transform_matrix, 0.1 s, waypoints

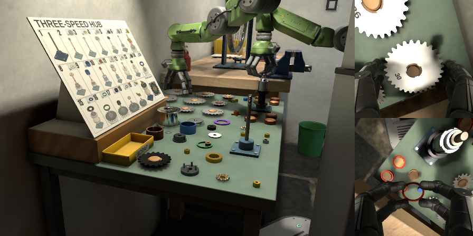R 326 13 909, 0 0 -100, 10 99 0, 22, tips 19 -21 129, 18 18 129, -18 16 129, -18 -18 129. L 639 224 822, 0 0 -100, 99 15 0, 126, tips 18 72 146, 18 -72 147, -18 -72 147, -18 72 147. Base. Camera -541 928 1111, 82 -49 -30, -51 -86 1
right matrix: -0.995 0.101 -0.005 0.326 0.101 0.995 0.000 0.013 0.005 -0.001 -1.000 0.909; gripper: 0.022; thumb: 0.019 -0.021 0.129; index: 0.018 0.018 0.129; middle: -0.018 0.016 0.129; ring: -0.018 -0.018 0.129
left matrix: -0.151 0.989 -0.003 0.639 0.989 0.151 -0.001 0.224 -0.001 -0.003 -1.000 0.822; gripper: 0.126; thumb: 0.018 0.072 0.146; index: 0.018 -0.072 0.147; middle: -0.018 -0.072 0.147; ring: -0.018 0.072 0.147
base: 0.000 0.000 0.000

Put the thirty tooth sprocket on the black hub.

right matrix: -0.995 0.101 -0.005 0.326 0.101 0.995 0.000 0.014 0.005 -0.001 -1.000 0.909; gripper: 0.007; thumb: 0.019 -0.020 0.129; index: 0.018 0.014 0.128; middle: -0.018 0.014 0.128; ring: -0.018 -0.014 0.128
left gripper: 0.118; thumb: 0.018 0.066 0.146; index: 0.018 -0.067 0.147; middle: -0.018 -0.066 0.147; ring: -0.018 0.067 0.147
base: 0.000 0.000 -0.001
